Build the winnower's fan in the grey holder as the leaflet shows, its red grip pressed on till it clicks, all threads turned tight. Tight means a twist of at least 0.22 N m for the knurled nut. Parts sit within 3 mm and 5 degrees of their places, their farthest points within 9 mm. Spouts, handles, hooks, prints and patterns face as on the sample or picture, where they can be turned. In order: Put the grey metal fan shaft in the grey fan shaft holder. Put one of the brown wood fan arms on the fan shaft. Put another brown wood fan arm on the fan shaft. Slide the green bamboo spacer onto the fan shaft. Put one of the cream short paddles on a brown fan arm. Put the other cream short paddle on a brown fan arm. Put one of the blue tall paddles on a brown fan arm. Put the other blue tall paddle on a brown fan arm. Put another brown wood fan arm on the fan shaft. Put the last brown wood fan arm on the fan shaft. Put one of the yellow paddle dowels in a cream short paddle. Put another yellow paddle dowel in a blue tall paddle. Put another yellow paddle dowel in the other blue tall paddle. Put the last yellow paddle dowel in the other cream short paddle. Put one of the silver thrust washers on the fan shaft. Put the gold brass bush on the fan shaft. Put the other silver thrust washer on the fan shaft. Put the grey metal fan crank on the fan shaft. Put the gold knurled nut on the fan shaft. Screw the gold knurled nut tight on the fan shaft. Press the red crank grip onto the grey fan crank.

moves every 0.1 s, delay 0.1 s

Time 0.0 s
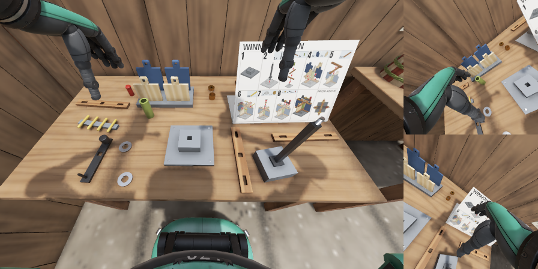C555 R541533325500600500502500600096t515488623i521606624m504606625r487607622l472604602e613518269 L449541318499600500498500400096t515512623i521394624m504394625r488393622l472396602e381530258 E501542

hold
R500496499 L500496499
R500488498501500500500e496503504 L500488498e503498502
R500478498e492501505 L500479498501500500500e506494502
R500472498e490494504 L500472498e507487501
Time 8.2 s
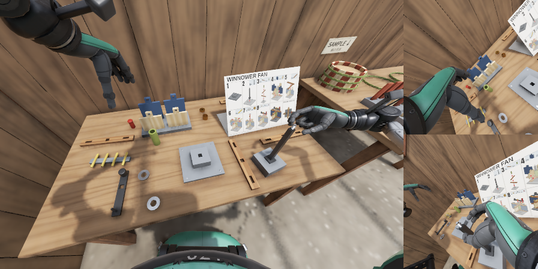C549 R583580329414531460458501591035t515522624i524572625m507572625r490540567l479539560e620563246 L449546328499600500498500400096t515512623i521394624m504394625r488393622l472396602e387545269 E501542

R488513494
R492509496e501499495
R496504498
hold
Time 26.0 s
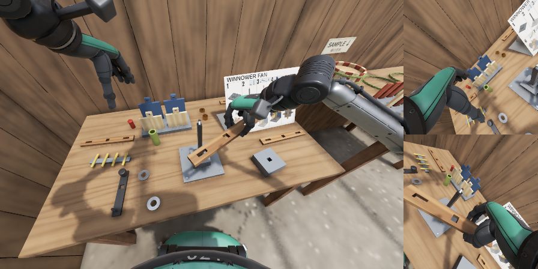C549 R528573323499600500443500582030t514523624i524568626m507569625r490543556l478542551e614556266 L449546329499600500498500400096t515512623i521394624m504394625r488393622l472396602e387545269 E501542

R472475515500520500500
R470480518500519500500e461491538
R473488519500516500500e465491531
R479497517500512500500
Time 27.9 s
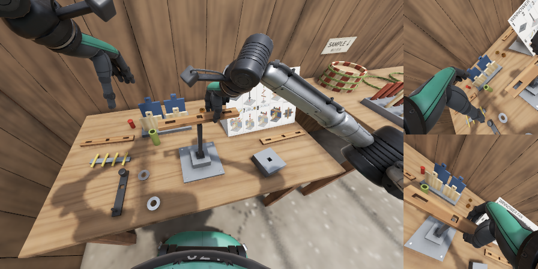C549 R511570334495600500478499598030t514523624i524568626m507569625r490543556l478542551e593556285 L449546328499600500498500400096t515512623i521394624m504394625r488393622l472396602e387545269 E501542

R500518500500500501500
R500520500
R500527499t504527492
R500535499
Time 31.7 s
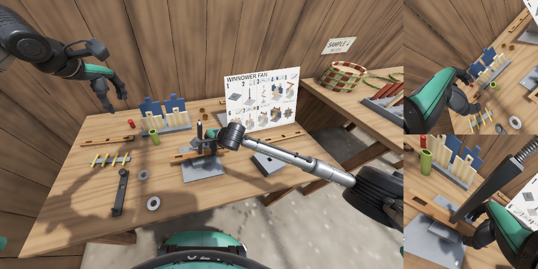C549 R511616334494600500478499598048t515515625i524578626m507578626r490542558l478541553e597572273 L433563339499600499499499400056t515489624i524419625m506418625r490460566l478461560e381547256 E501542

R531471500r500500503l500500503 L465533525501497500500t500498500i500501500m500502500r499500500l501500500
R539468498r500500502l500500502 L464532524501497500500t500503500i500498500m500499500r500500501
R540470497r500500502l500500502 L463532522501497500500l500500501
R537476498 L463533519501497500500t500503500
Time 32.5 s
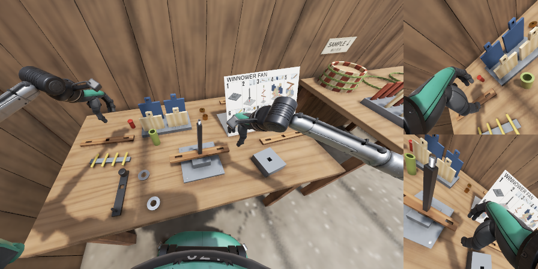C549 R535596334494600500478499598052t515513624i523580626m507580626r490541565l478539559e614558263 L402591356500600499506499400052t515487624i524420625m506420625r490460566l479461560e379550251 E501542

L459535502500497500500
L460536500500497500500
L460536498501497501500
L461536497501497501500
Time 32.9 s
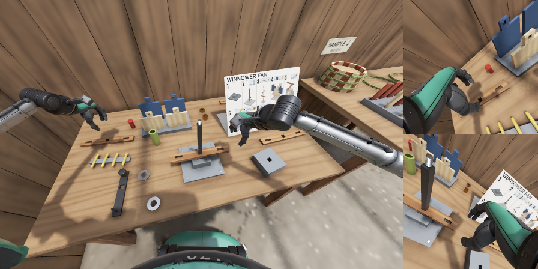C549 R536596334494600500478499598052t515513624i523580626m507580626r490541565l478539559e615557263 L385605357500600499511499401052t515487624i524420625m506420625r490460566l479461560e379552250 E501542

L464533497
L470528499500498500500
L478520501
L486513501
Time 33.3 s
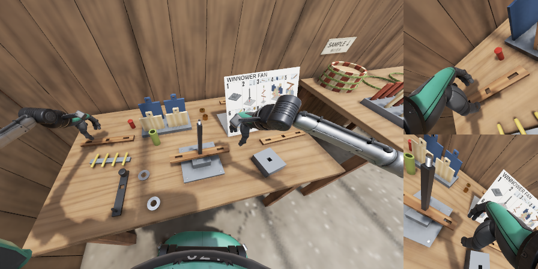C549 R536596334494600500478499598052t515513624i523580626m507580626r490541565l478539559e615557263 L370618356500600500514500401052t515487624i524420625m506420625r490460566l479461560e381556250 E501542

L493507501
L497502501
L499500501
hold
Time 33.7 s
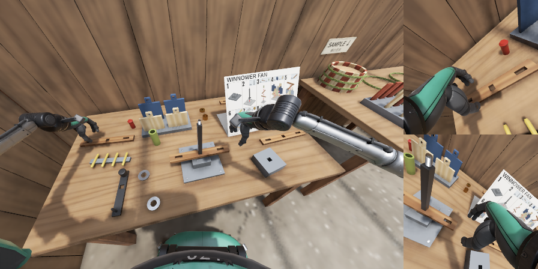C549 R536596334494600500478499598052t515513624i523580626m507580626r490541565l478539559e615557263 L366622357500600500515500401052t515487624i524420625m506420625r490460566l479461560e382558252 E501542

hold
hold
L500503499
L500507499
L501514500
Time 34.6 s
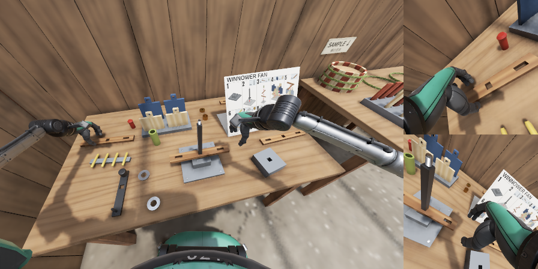C549 R536596334494600500478499598052t515513624i523580626m507580626r490541565l478539559e615557263 L366630357499600501515501401052t515487624i524420625m506420625r490460566l479461560e384561253 E501542

L501510500
L499505499
hold
hold
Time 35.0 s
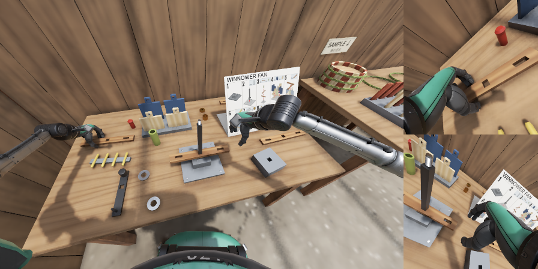C549 R536596334494600500478499598052t515513624i523580626m507580626r490541565l478539559e615557263 L366634357499600501515501401052t515487624i524420625m506420625r490460566l479461560e386563254 E501542

L500500500
Lt500497500i500503500m500503500
Lt500491500i500508500m500508500
Lt500488500i500512500m500512500
Lt500489500i500512500m500511500
Lt500495500i500505500m500505500
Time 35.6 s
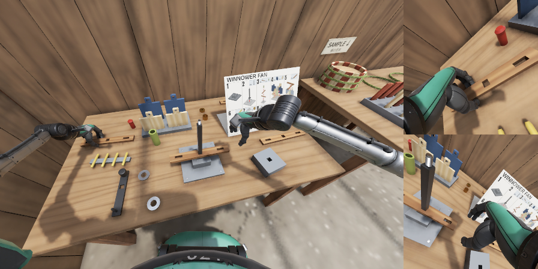C549 R536596334494600500478499598052t515513624i523580626m507580626r490541565l478539559e615557263 L366634357499600501515501401034t515479624i524429626m506429625r490460566l479461560e386563254 E501542

Lt500493498i500504499m500503499
Lt502474492i498512496m500511495r500500497l500500498
Lt504458482i497520492m500519491
Lt505455479i497523492m499521490r500500497l501500497
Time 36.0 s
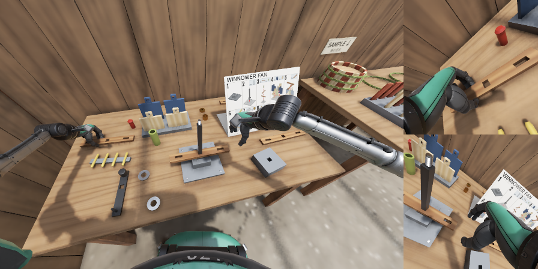C549 R536596334494600500478499598052t515513624i523580626m507580626r490541565l478539559e615557263 L366634357499600501515501401031t515477624i523432625m506431625r490460564l479461558e386563254 E501542

Lt506454478i497524491m499522490r500500497
Lr500500497l501499498
Lt505457480i498524492m499522491r500500497l501499498
Lt504461483i499521493m499519492r500500497l500500498
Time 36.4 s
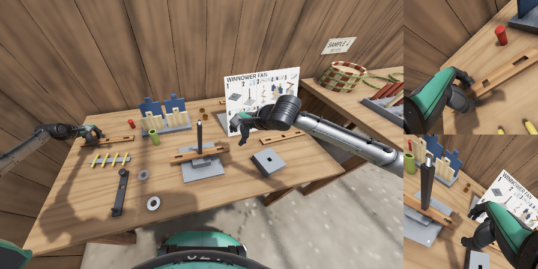C549 R536596334494600500478499598052t515513624i523580626m507580626r490541565l478539559e615557263 L366634357499600501515501401030t515476624i522431625m507432625r490460561l479460555e386563254 E501542

Lt503467488i499518495m499516494l500500498
L500495500t503472491i498516496m499514495r500499497l500500498
L501489500t502475492i498514496m499513495l500499498
L503478502500503500500t502477493i498513496m499512496
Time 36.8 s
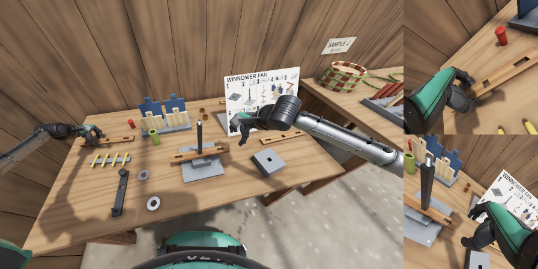C549 R536596334494600500478499598052t515513624i523580626m507580626r490541565l478539559e615557263 L366633357499600501515501401030t515476624i524431626m506431625r490459558l479460553e386563254 E501542

L506469503500506500500t502478494i499512497m500511496r499499499l500499499
L516460508500510500500t503474492i498514496m500513496l500499499
L527457511500512499500t503469489i498516495m499515494r500498499
L536459512500515499500t503466488i498517495m499516494
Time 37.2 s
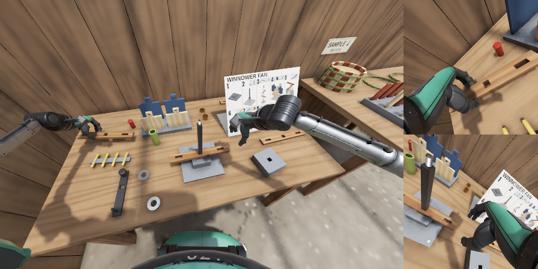C549 R536596334494600500478499598052t515513624i523580626m507580626r490541565l478539559e615557263 L371620359498600501505501400031t515477624i524432625m507431625r490458556l478458551e383559253 E501542

L540462510500516500500t504465487i498518494
L543465507500517500500t504464486i498519494m500517493e500492507
L545466505500517499500
L546468502500518499500t504465487i498518494r499500500
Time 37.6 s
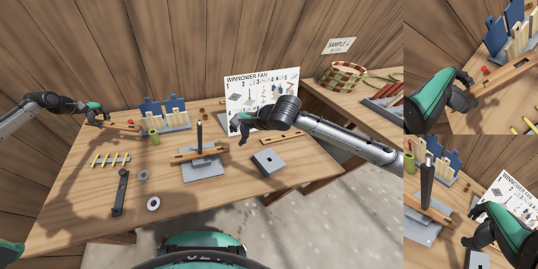C549 R536596334494600500478499598052t515513624i523580626m507580626r490541565l478539559e615557263 L387606363498600501482500402030t515476624i524432625m507432625r490457556l478458551e383556255 E501542

L547470501500519499500
L548471499500519499500t503467488i498517495m499516494
L548471497500519499500t503468489m499515494
L548472495500519500500t503469489i498516495
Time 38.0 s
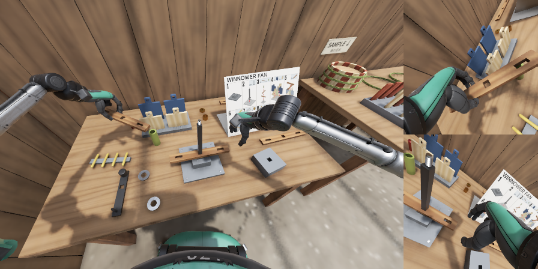C549 R536596334494600500478499598052t515513624i523580626m507580626r490541565l478539559e615557263 L407594363499600501457501410030t515477624i524432625m507432625r490457556l478458551e385555259 E501542

L548473493500520500500t503470490m499514495
L548474492500520499500i497515496
L548475491500519499500
L549477489499519499500
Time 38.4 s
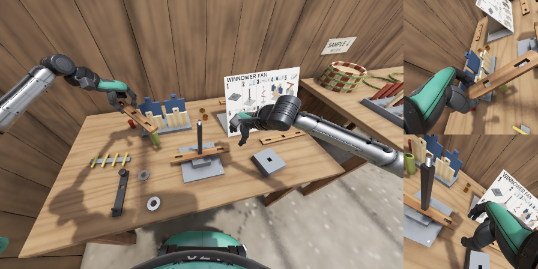C549 R536596334494600500478499598052t515513624i523580626m507580626r490541565l478539559e615557263 L426583360500600501434501425030t516477624i524432626m507432625r490457556l478458551e388555265 E501542

L550477488499519500500e513497519
L550478487500518500500
L550478487500518500500t503471490
L550480486499517499500
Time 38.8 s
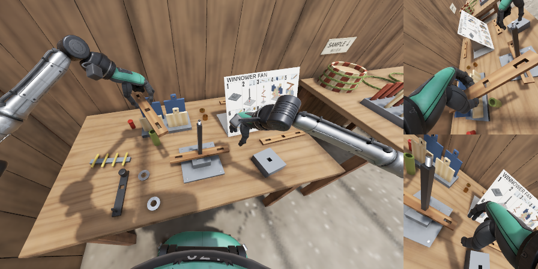C549 R536596334494600500478499598052t515513624i523580626m507580626r490541565l478539559e615557263 L447574356499600501417500445030t516477624i523432626m507432625r490457556l478458551e393554272 E501542

L550480486500517499500
L551483485500516500500
L551484484500515500500
L552486484500512499500
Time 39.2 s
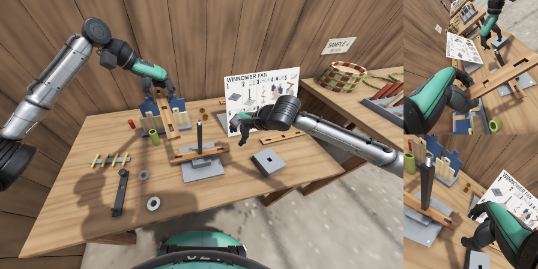C549 R536596334494600500478499598052t515513624i523580626m507580626r490541565l478539559e615557263 L468567350500600501406500466030t516477624i523431626m507432625r490457556l478458551e401554281 E501542

L551488484500508499500
L549492485499504500500
L544496486
L533502489e513500507
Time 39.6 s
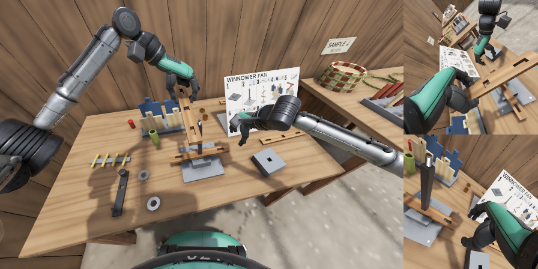C549 R536596334494600500478499598052t515513624i523580626m507580626r490541565l478539559e615557263 L488563344500600500403500476030t516477624i523431626m507432625r490457556l478458551e412553288 E501542

L522507493500500499500
L511509497
L503509499
L500506500
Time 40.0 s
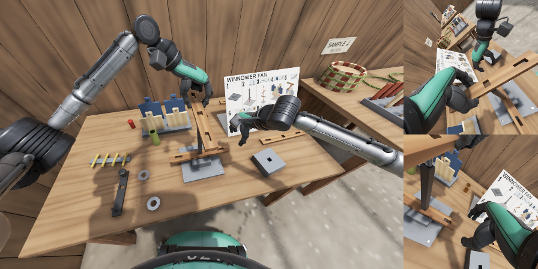C549 R536596334494600500478499598052t515513624i523580626m507580626r490541565l478539559e615557263 L496566341501600500403501476030t516477624i523431626m507432625r490457556l478458551e416554290 E501542

hold
hold
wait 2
L499502500499501500500
L499504501497501500500
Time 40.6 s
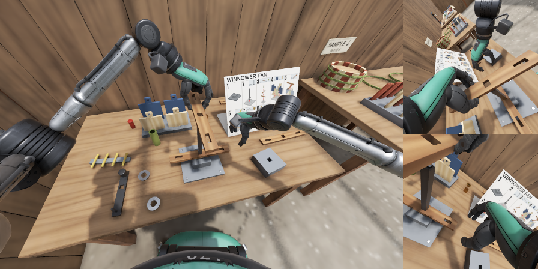C549 R536596334494600500478499598052t515513624i523580626m507580626r490541565l478539559e615557263 L496567341501600500403501476030t516477624i523431626m507432625r490457556l478458551e416555290 E501542

L499508501495501500500
L499511501495501500500
L499515500
L500516500
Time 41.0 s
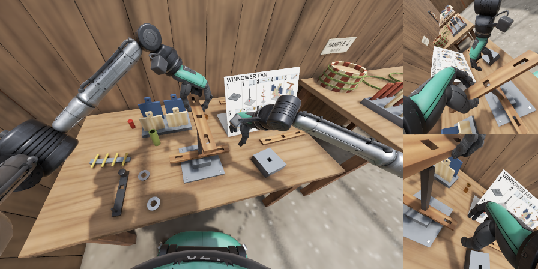C549 R536596334494600500478499598052t515513624i523580626m507580626r490541565l478539559e615557263 L496570342501600495403500477030t516477624i523431626m507432625r490457556l478458551e417556290 E501542

L500517500
L500518500
L500524499
L500530500
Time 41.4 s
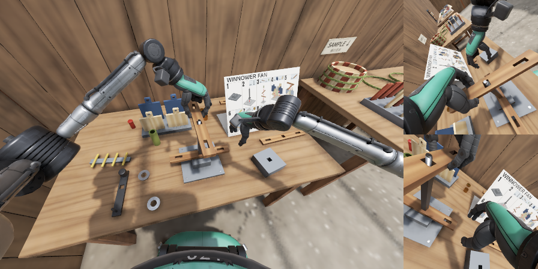C549 R536596334494600500478499598052t515513624i523580626m507580626r490541565l478539559e615557263 L496577342501600494403499478030t516477624i523431626m507432625r490457556l478458551e416559289 E501542

L499540500
L499546500
L499551500
L500550500
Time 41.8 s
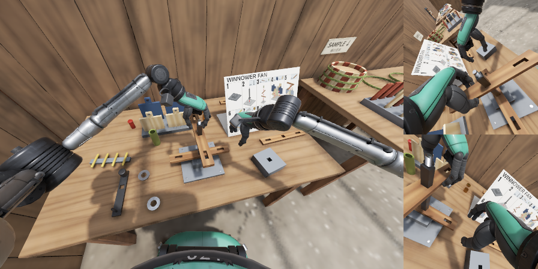C549 R536596334494600500478499598052t515513624i523580626m507580626r490541565l478539559e615557263 L496593342501600494403499478030t516477624i523431626m507432625r490457556l478458551e416565285 E501542

L500544500
L500536500e501509494
L500526500
L500518500
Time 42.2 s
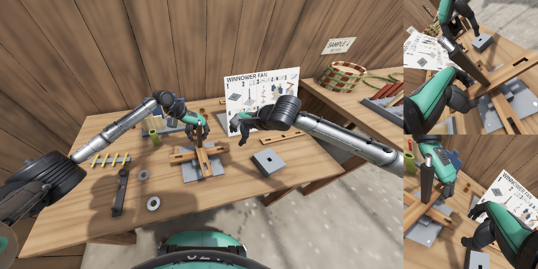C549 R536596334494600500478499598052t515513624i523580626m507580626r490541565l478539559e615557263 L496611342501600494402499478030t516477624i523431626m507432625r490457556l478458551e416572281 E501542

L500512500
L500509500
L500505500
L500502500
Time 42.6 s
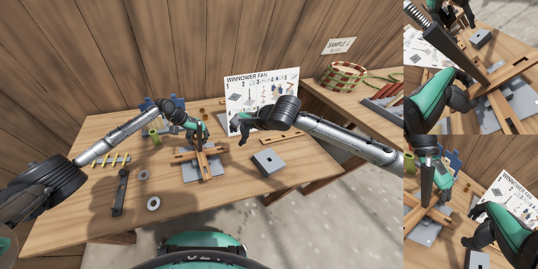C549 R536596334494600500478499598052t515513624i523580626m507580626r490541565l478539559e615557263 L496618342501600494403499478030t516477624i523431626m507432625r490457556l478458551e417573280 E501542

hold
hold
L500501500t500485496i500508498m499507498
Lt500501500i500501500m500501500
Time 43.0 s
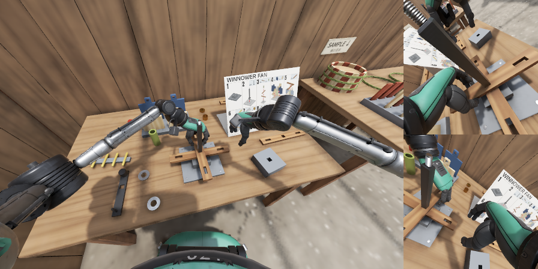C549 R536596334494600500478499598052t515513624i523580626m507580626r490541565l478539559e615557263 L496618342501600494403500478030t516477624i523431626m507432625r490457556l478458551e417573280 E501542

Li500499500m500499500
L500499500t500501500i499498500m500498500
L500494500t500501500i500498500m500498500
L499489500t500502500i500497500m500497500
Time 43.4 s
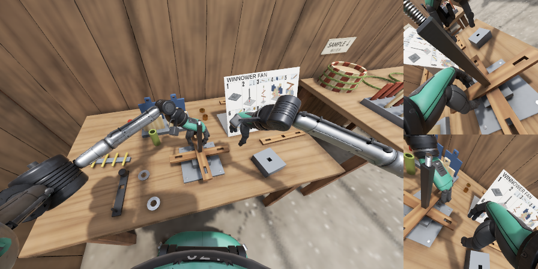C549 R536596334494600500478499598052t515513624i523580626m507580626r490541565l478539559e615557263 L496618342501600494403499478035t516479624i523429626m507430625r490457556l478458551e417573280 E501542

L497482501499499500500t499507500i500492500m500492500r500500503l500501503
L494477502498497500500t499509500i500490500m500490500r500501504
L486472506496492499500t499506500r500502507l501502506
L477469510493488498500
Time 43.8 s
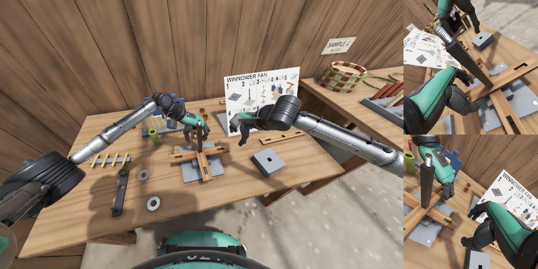C549 R536596334494600500478499598052t515513624i523580626m507580626r490541565l478539559e615557263 L494610342501600492403499475052t515487624i523420626m507421625r490458559l478459554e416571281 E501542

L470467512492486496500r500499503l500500503
L467468512491484496500r500500502l500500502
L466470510491483496500r500500502
L466472509491483495500
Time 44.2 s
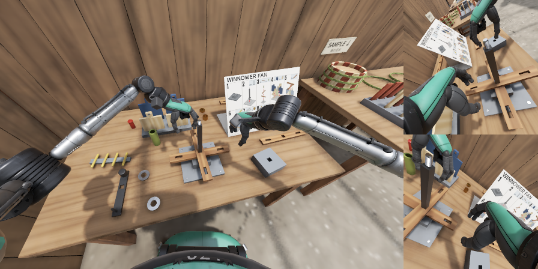C549 R536596334494600500478499598052t515513624i523580626m507580626r490541565l478539559e615557263 L482597346509598482411500455055t515488624i523419626m507419625r490459564l478460558e410567280 E501542

L465476508491484495500r500501501l501500501
L464478508492484494500r500501501
L463482507492483494500e479490488
L461486505492483493500
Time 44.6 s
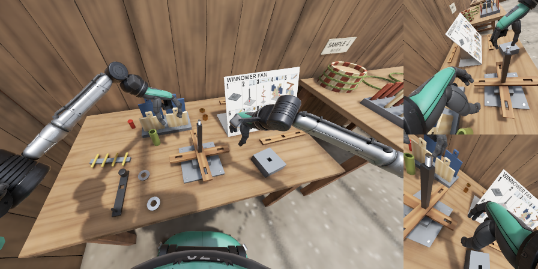C549 R536596334494600500478499598052t515513624i523580626m507580626r490541565l478539559e615557263 L468587350522594475424500435055t515488624i523418626m507419625r490460566l479461560e403564277 E501542

L459492504493483493500
L459500504494484493500
L460512504494484492500
L463522505494483491500
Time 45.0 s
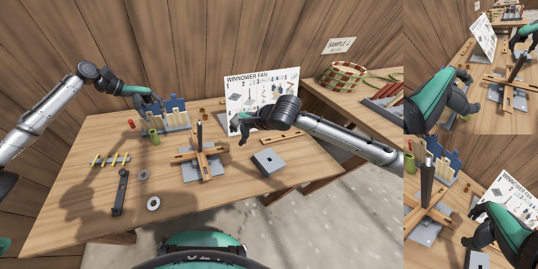C549 R536596334494600500478499598052t515513624i523580626m507580626r490541565l478539559e615557263 L452585351538589473441500419055t515488624i523418626m507419625r490460566l479461560e394561270 E501542

L467532507495483491500
L471536509496484492500
L476536510496486493500
L480531511497488494500
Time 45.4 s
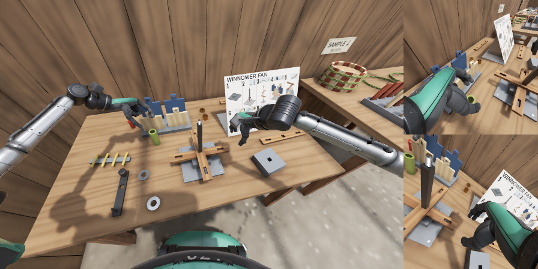C549 R536596334494600500478499598052t515513624i523580626m507580626r490541565l478539559e615557263 L440597354554581478462500408055t515488624i523418626m507419625r490460566l479461560e391565262 E501542

L486522509499492496500
L491512506500495498500
L496505503500498499500
L499502501
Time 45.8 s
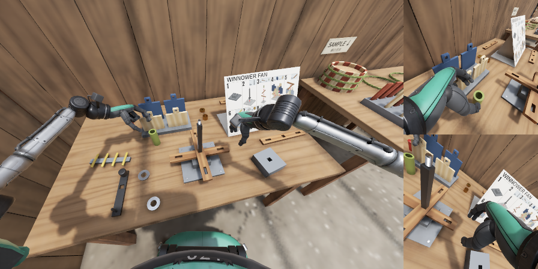C549 R536596334494600500478499598052t515513624i523580626m507580626r490541565l478539559e615557263 L434605358560578482472500404055t515488624i523418626m507419625r490460566l479461560e392568260 E501542

hold
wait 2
L502503500
L504508499
L508516498
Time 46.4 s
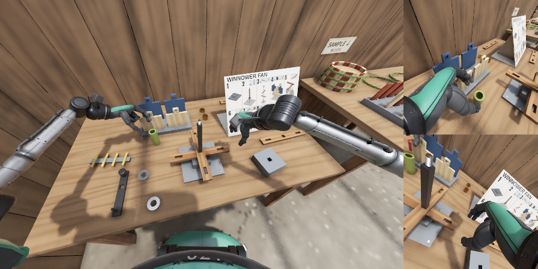C549 R536596334494600500478499598052t515513624i523580626m507580626r490541565l478539559e615557263 L434606358561578482472500404055t515488624i523418626m507419625r490460566l479461560e393568261 E501542

L511521497500499500500
L512523497
L511522497
L508517498
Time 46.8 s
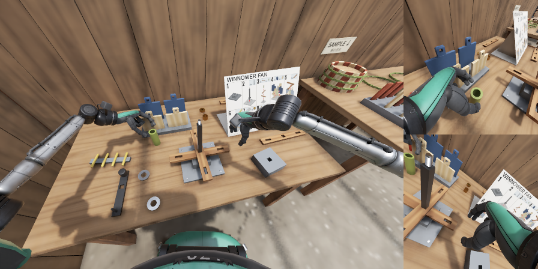C549 R536596334494600500478499598052t515513624i523580626m507580626r490541565l478539559e615557263 L438613357561577483472500404055t515488624i523418626m507419625r490460566l479461560e394572260 E501542

L505512498e502501500
Le500499501
L501501500500500500500
hold
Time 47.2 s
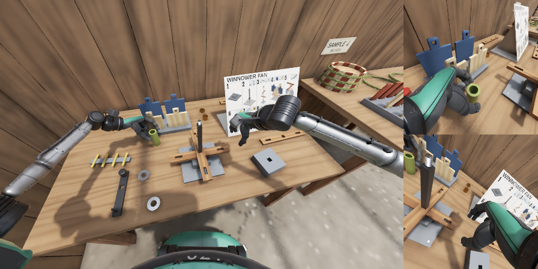C549 R536596334494600500478499598052t515513624i523580626m507580626r490541565l478539559e615557263 L441619357561577483472500404055t515488624i523418626m507419625r490460566l479461560e396573260 E501542

hold
hold
Lt500497500i500503500m500503500
Lt500491500i500508500m500508500
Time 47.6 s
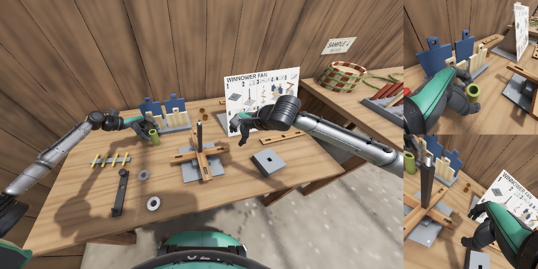C549 R536596334494600500478499598052t515513624i523580626m507580626r490541565l478539559e615557263 L441619357561577483472500404055t515488624i523419626m507419625r490460566l479461560e396573260 E501542

Lt500488500i500512500m500512500
Lt500489500i500513500m500512500
Lt500491500i500507500m500505500
Lt500501500i500502500m500501500
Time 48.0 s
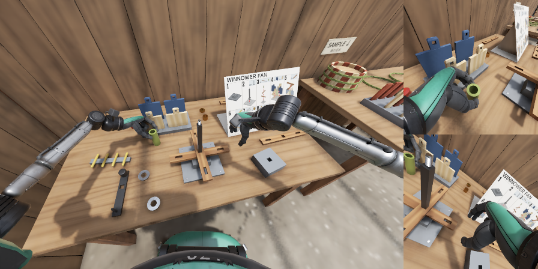C549 R536596334494600500478499598052t515513624i523580626m507580626r490541565l478539559e615557263 L441619357561577483472500404032t515478625i524431626m507431626r490460566l479461560e396573260 E501542

Lt502483495i499509497m499508497r500500499l500500499
Lt503466487i498518494m499517493r500500497l500500497
Lt505458481i497522492m499520491
Lm499520491r500500497l501500497
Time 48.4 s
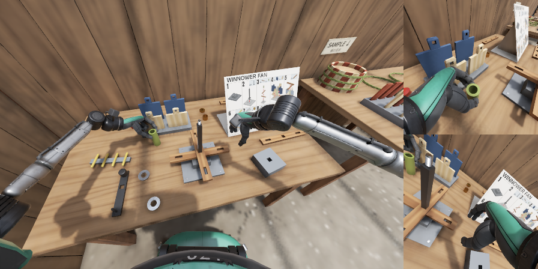C549 R536596334494600500478499598052t515513624i523580626m507580626r490541565l478539559e615557263 L441619357561577483472500404028t515475624i524433626m506432625r490460564l479461558e396573260 E501542

Lt504459481i497524491m499522490r500500497
Lt504461483i498523492m500521491l501499498
Lt503464485i498521493m500519492r500500497l500499498
L500499499t502470489i497517494m500516494l500500498
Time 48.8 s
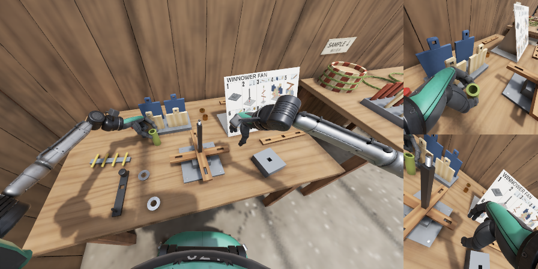C549 R536596334494600500478499598052t515513624i523580626m507580626r490541565l478539559e615557263 L441619357561577483472500404027t515475624i525433625m507432625r490460561l479460555e396573260 E501542

L500495499t502475492i497514496m499513496r500499497l500500498
L500489499t502479494i497512497m500511497l500499498
L502480498t502481495i498511497r500499498l500499498
L505473496t502482495m500510497r500499498
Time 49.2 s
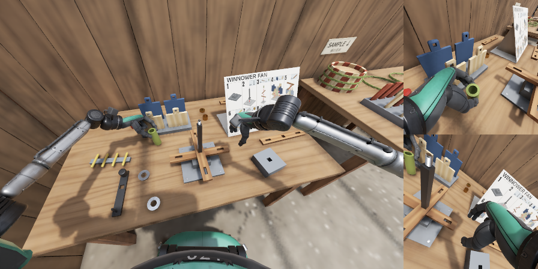C549 R536596334494600500478499598052t515513624i523580626m507580626r490541565l478539559e615557263 L441616356561577483472500404029t515476624i524433626m507432625r490459558l478459552e395573260 E501542

L512464494t502480494l500499499
L517457493t502475492i498513496m499512495r500498499
L522451494t503471490i497515495m499515494
L525449496t503468489i497517495m499516494
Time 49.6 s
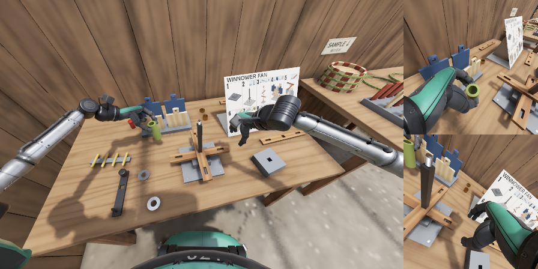C549 R536596334494600500478499598052t515513624i523580626m507580626r490541565l478539559e615557263 L446601354561577483472500404028t515476624i524433625m506432625r490458556l478458551e391568258 E501542

L527449498t504467487i497518494
L529451499t504466487m499516493
L531453498t503468488i497517494e503488517
L533454496
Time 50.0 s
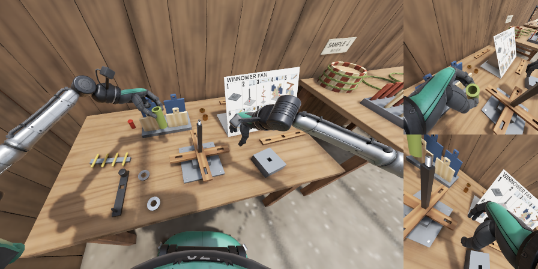C549 R536596334494600500478499598052t515513624i523580626m507580626r490541565l478539559e615557263 L458581353561577483472500404028t515475624i524433625m505432625r490457556l478458551e390564262 E501542

L535456492t503470490i498516495m500514495
L537458488t503472490i498515495
L539462483t502473491m501513495
L539464480t502475492i498514496m501512496
